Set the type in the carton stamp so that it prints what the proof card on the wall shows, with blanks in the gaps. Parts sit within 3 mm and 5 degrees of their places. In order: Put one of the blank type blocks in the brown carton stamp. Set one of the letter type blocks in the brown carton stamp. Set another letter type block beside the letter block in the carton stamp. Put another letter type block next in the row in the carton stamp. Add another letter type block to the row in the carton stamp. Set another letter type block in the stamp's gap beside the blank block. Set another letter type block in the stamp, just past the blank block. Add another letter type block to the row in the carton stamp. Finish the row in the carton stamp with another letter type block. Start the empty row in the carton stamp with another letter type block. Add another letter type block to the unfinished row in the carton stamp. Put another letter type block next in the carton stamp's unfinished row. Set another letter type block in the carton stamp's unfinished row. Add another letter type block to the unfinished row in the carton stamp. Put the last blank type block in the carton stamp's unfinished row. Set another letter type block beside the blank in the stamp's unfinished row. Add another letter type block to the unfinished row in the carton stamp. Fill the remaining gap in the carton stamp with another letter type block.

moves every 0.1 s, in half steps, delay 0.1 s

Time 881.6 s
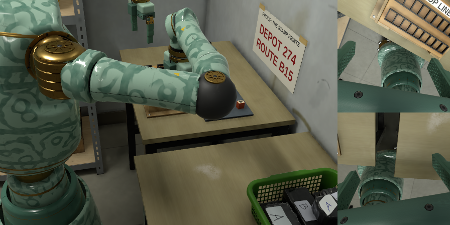C536 R511641467499600499551500414110e524590396 L479632556501600500552500415110e416582590

hold
B500500498
B500501492
B500503483
B501505474
B501506466
R500500500 L500500500 B501507459
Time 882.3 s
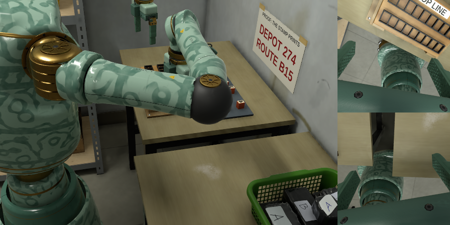C536 R511641463499600499548500412110e521590391 L483632553501600500548500412110e421582591

B501508452
L499498499 B501510445
B501511438
B502512432
B502512427
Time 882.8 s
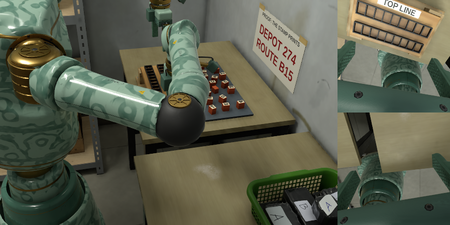C536 R508641447499600499531500405110e505590374 L497632540501600500531500405110e444582588

B502513422
B502514419
R497498500 B503514417
B503514416
B503515414
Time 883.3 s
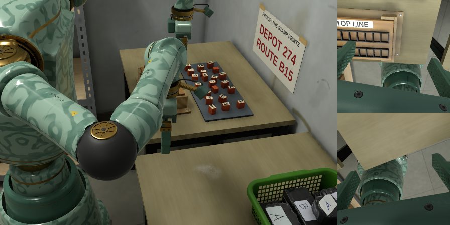C536 R499641423499600500503500400110e476590354 L515632516501600500503500400110e477582577

B502515413
B502514415
B502514416
B502514420
B502513422
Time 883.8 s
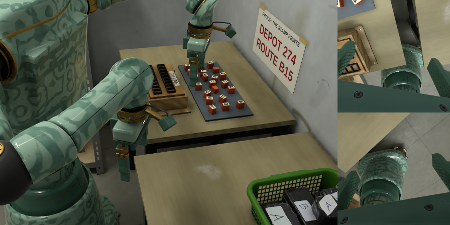C536 R482641401499600500472500404110e439590343 L526632484501600500473500404110e509582554

B502513427
B502512431
B502511437
B502509444
B501508451
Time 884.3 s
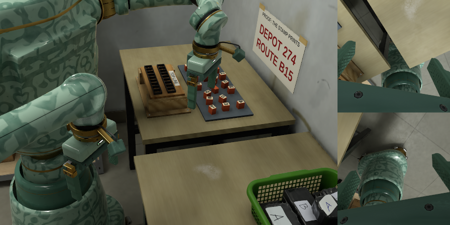C536 R463641387499600500448500415110e406590342 L527632456501600500448500414110e529582528

B501507458
B501506466
B500505474
B500503482
B500502490
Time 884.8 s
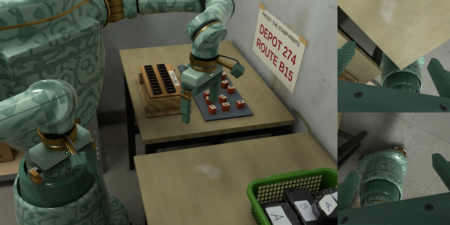C536 R451641382499600501436500423110e389590345 L525632441501600500437500423110e536582512

hold
hold
hold
hold
hold
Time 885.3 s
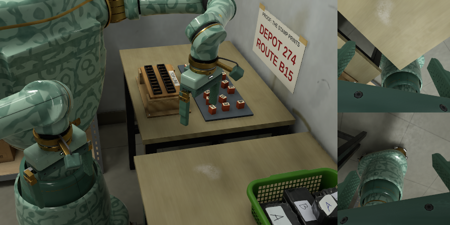C536 R450641381499600500435500424110e387590346 L524632439501600499435500424110e537582510

R499498501
R499494501e499488501 L500500500
R499488501e496478502
R500482500e497472503 L499500501e496494502
R499478501e496470504 Le496494502
R499472501e496464507 Le493492502
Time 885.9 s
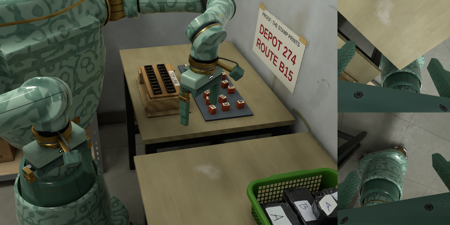C536 R450639381499600500435500424110e386586347 L524632439501600500435500424110e537582510

R499468501e496460507 Le493490502
R499464501e495456509 L497500500e492488503
R500464500e495454509 Le490486502
R500460500e495450509 L500500500e489482503
R499458501e495450509 Le489484503
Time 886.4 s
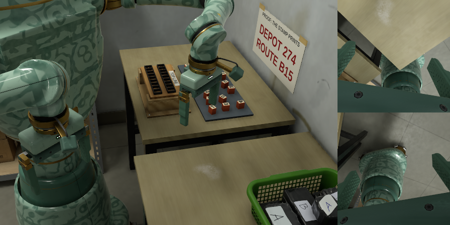C536 R450630381499600500435500424110e385575348 L524632439500600500435500424110e535579510

R499454501e495448509 Le489484503
R500454500e495448509 Le489484503
R500454500e495448509 Le487484502
R500454500e495446509 Le487480502
R499454501e495446509 Le487480502
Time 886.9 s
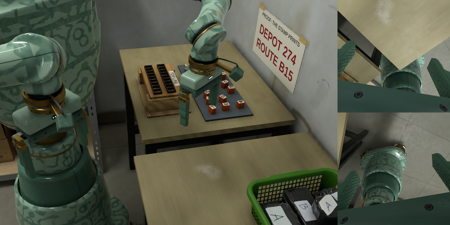C536 R450619381499600500435500424110e384562351 L524632439500600500435500424110e532574511

R499456501e496450507 L499500501e487480502
R500458500e496452507 L497498500e487480502
R500462500e496452507 Le489480500
R499466501e497458506 Le489484500
R500468500e497462506 Le490486502
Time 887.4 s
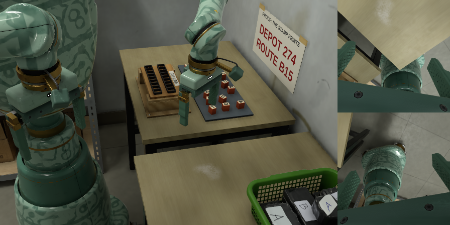C536 R450607381499600500435500424110e383548353 L524632439500600500435500424110e528569511

R500472500e499466504 Le492486500
R500476500e499472504 L499498501e494488500
R499482501e497478503 Le496490502
R500486500e500480503
R500490500 L500496500
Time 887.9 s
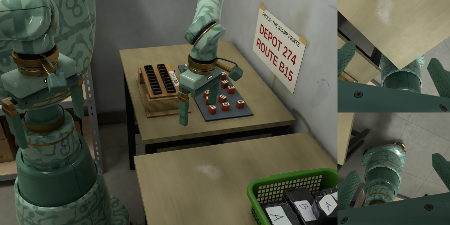C536 R450601381499600500435500424110e383540354 L524632440500600500435500424110e526566511

hold
hold
hold
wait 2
L497500500
L493502499497502503500
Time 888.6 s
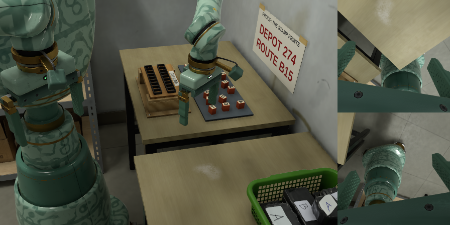C536 R450600381499600500435500424110e383539354 L524632439501600500435500424110e526565510

L487504496496506504500e496520507
L483506495493510507500e493530510
L477510495490512510500e490538513
L474512495489514512500e488544516
L473514496488516513500e484554520
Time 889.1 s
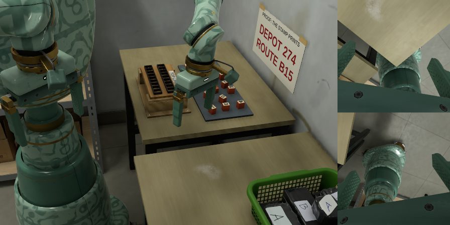C536 R450600381499600500435500424110e383539354 L520634438494600494430492429110e525570512

L475514501485518513500e479560525
L478516506483516515500e474564533
L485518513482514513500e468566539
L495522523482512510500e462568546
L505526535482512508500e455566554
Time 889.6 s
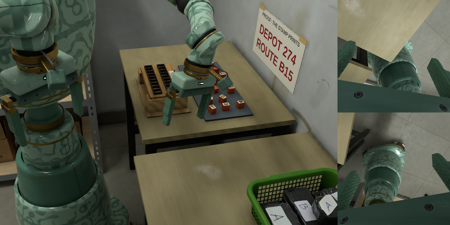C536 R450600381499600500435500424110e383539354 L515638440481597482423474442110e519586520

L515530551482510505500e449562562
L523534566484506502500e444558568
L532538583487502499500e440552572
L537540601491500495500e435544577
L540542618497500492500e434534578
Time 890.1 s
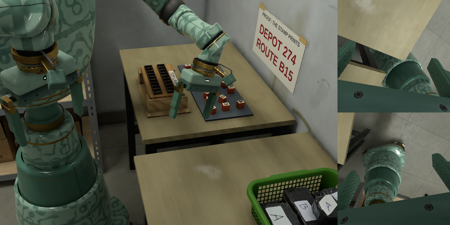C536 R450600381499600500435500424110e383539354 L521647456477593471420465452110e505602536

L540540635501500490500e433524580
L539538648505500489500e433514580
L534532656511500486500e435504577
L528524659515500484500e438496571
L522516659517502485500e442488567
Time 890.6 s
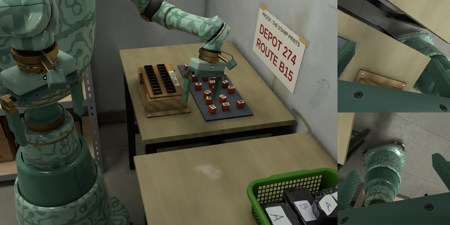C536 R450600381499600500435500424110e383539354 L530657494487596474416475451110e488607557

L518506655520502488500e448482561
L514498645521504490500e456478555
L509492633521504490500e462478549
L506488616520504491500e466478542
L504486595518504492500e474480533
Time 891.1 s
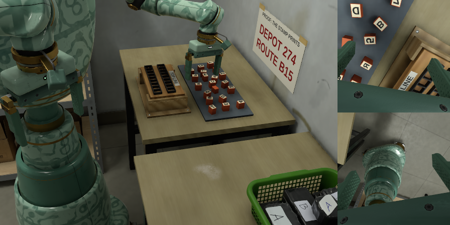C536 R450600381499600500435500424110e383539354 L534657532496599491413492452110e474602573

L502486574514504494500e481482523
L501488554510502496500
L501492531
L500498511503500500500
hold
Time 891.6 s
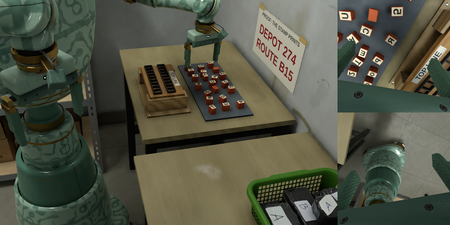C536 R450600381499600500435500424110e383539354 L535654547500600499412500453110e469598579

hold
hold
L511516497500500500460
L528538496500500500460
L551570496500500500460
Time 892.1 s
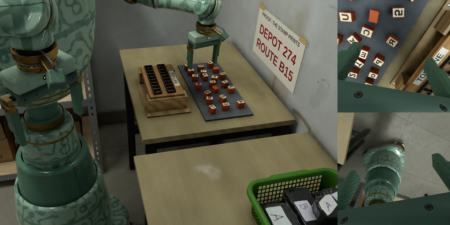C536 R450600381499600500435500424110e383539354 L536656547500600500412500453081e470599578

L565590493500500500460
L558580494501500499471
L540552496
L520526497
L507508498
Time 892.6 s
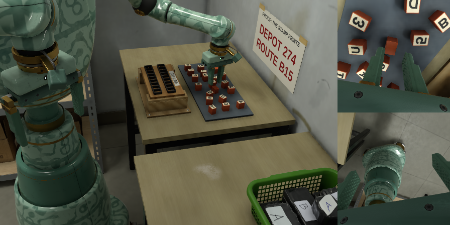C536 R450600381499600500435499424110e383539354 L549674546499600500412499453028e480605566

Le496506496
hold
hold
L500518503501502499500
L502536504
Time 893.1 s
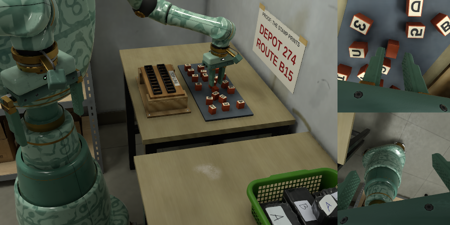C536 R450600381499600500435500424110e383539354 L550675546500600500412500453028e481606565

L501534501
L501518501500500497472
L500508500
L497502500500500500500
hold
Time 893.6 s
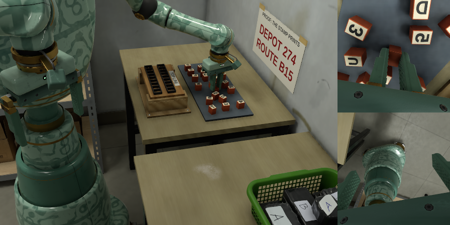C536 R450600381499600500435500424110e383539354 L550680546501600501411502454017e481607563

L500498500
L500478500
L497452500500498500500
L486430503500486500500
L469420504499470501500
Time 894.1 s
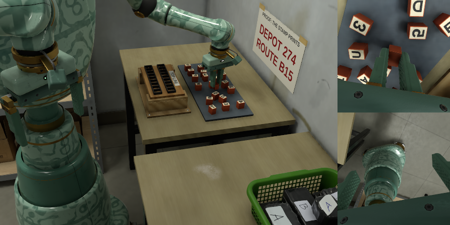C536 R450600381499600500435500424110e383539354 L549674546501600501412502452017e480606565

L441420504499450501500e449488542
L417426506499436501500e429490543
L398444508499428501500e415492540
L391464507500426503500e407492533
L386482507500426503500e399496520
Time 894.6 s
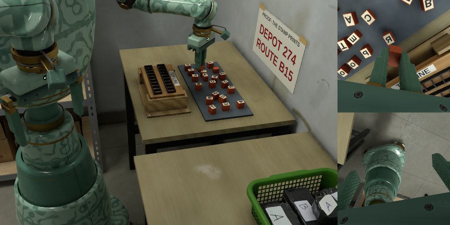C536 R450600381499600500435500424110e383539354 L530656547502600501446501416017e465603576

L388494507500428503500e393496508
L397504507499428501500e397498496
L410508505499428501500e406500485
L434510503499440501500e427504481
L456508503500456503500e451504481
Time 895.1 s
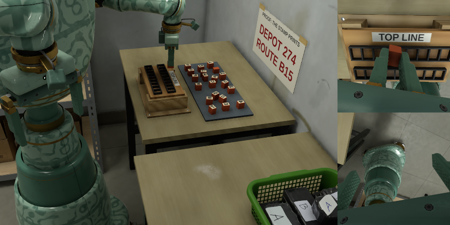C536 R450600381499600500435500424110e383539354 L505656549501600500507500400017e439602577

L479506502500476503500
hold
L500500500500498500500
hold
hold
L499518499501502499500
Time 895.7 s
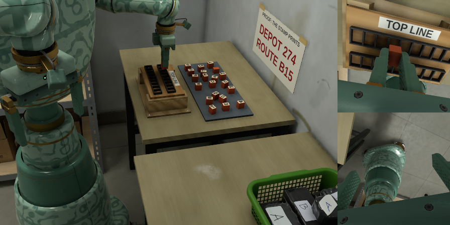C536 R450600381499600500435500424110e383539354 L501657549500600500523500403017e432603574

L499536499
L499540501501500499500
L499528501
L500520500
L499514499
